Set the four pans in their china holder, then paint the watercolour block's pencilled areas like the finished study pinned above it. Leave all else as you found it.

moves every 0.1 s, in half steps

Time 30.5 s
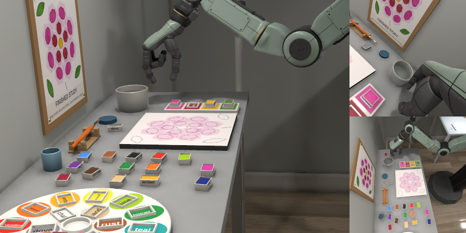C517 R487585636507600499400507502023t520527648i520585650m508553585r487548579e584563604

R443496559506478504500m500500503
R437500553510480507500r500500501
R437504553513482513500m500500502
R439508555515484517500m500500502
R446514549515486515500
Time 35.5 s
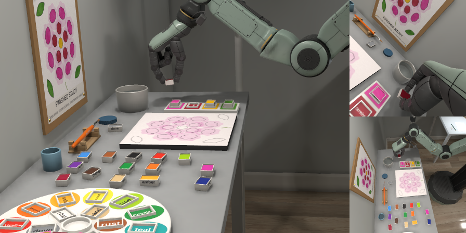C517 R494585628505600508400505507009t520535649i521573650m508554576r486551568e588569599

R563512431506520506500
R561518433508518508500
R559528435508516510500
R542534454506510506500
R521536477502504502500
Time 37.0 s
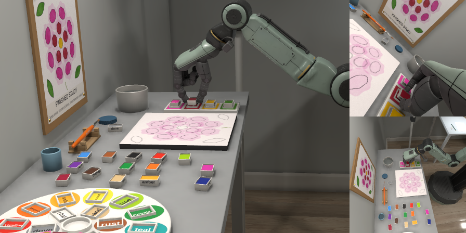C517 R508596613499599514402496521010t519534649i521573650m508553580r487550571e609586583

R500510500
R500508500
R500506500t501506499m500500501r500500501
R500506502i501494498
Rt501508498i501493498m500500499r500500499
Rt500509498i501492498m500500497r500501498
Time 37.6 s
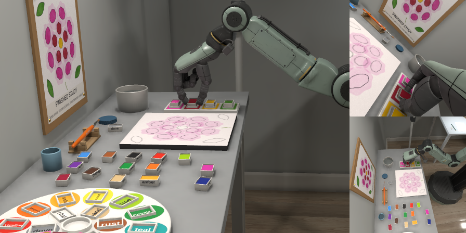C517 R508597613499599514402496521009t520534649i521573650m508553580r487550571e609586583

Rt500510498r500501497
Rt501511497i502491497m500501498
R500500500m500501498
R500496500r500500499
Rt501508498i501492498
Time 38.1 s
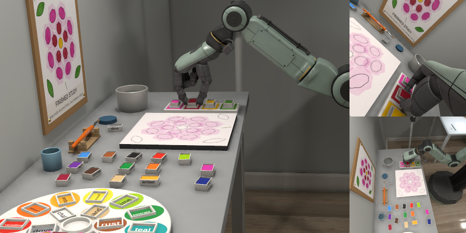C517 R508597613499599514402496521009t520535648i522573650m508554576r486551568e609586583

R498498496t500505499i500495499
R498502496t500504499i500496499m500499502r500500501
R500506498i500495499m500499503r500499502
R500506500m500499503r500499503
R500506500m500500503
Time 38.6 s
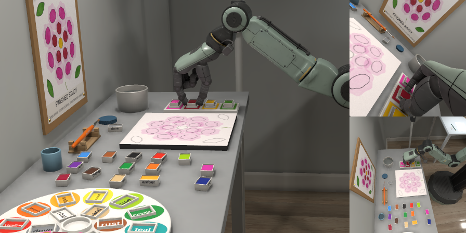C517 R508598612499599514402496521010t519534648i521574650m509553579r487550570e609586583

Rt501506499i501494498
Rt501507499i501493498m499500500
Rt501508499i501492498m500500498r500501499
Rt501508498i501491497m500501497r500501498
R500500500t501509498i501490497m500501497r500501497
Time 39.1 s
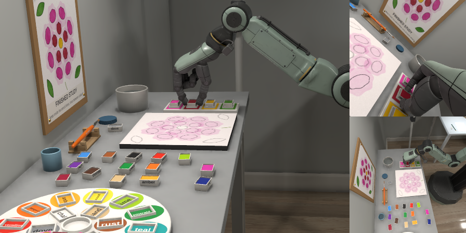C517 R508598612499599514402496521009t519535649i521573650m508553578r486551570e609586583

hold
hold
Rm500500499
Ri501491498
R500502500t501504499i501496499
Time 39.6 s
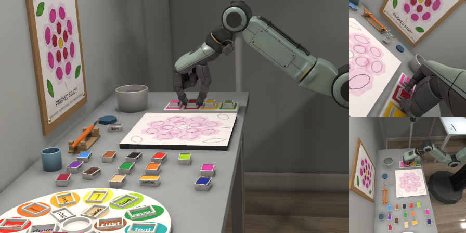C517 R508598612499599514402496521010t519535649i521573650m508554576r486552568e609586583

R500504500t500499500i500500499m500500501
Ri500501500
Rt500499500
Rt500499500i500501500
Rt500498500
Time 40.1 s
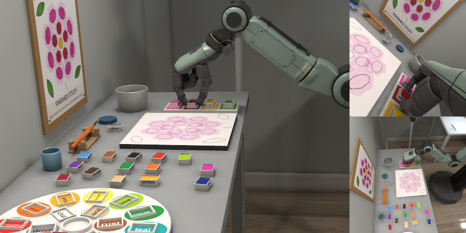C517 R508598612499599514402496521012t519534648i521575650m508554577r486552568e609586583

Rt500495500i499503499
hold
Rt501494500i500502500
Rt501495501
R500494500
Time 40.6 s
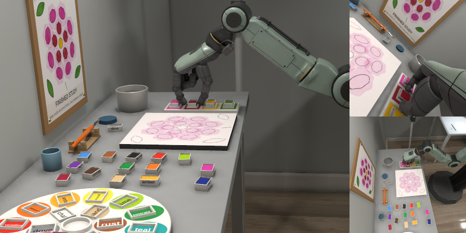C517 R508598612499599514402496521017t519530648i521578650m508554577r486552568e609586583

R500480500t501495501i500501500r500500501
R500460500t501495500i499507500m500498504r500498505
R500442500t500499500m500499504r500499506
R500436500t500502500m500498509r500499506
R500440500m500500507r500499506
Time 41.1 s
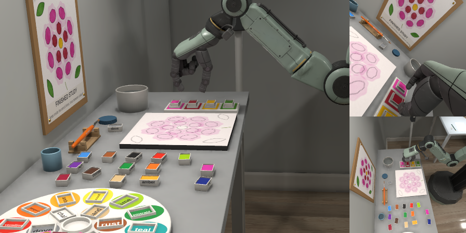C517 R508586612499599515402496521024t520525649i520585650m508552582r486550574e604583584

R500460500m500500507r500498505
R500482500m500500503r500499504
Rm500500502
hold
hold
Rt500498500i500502501m499500502
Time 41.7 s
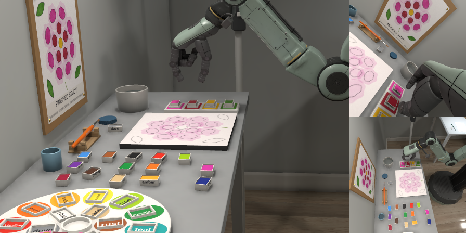C517 R508581612499599514402496521022t520527649i520586650m508552589r487548580e601582585

Rt499489502i501512502m499502516
Rt499475502i505526502m498514540
Rt500470500i509533499m498549554
Rt501472497i509521498m500563540
Ri506512497m502554517
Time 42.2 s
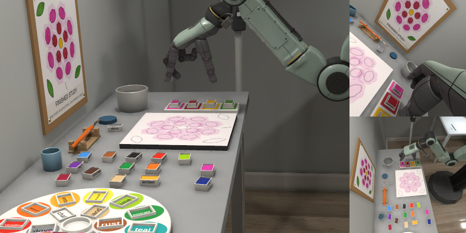C517 R508581612499599514402496521103t520491649i529619651m506606650r487548580e601582585

Rt500493498m502530502
Ri501506498
Rt500501500i500503499m501500499
R490498491t500505501i500498499m500494500
R473496473502500502500t500508501i500495499m500491500
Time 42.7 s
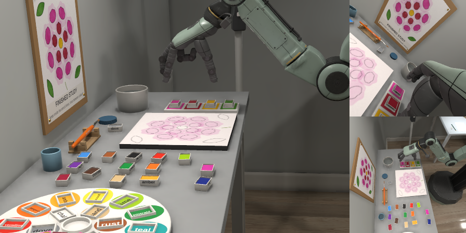C517 R506581611499599514402496521110t520491648i530619650m508620650r487548580e600581585

R452498452504498506500t500510501i500492500m500490501
R434506431504496508500t500510500i500491500m500489500
R426510418506496510500t500510500i500490500m500489500
R421508410507496512500t500510500i500490500m500489500
R421506406507496514500t500511500i500490500m500490500
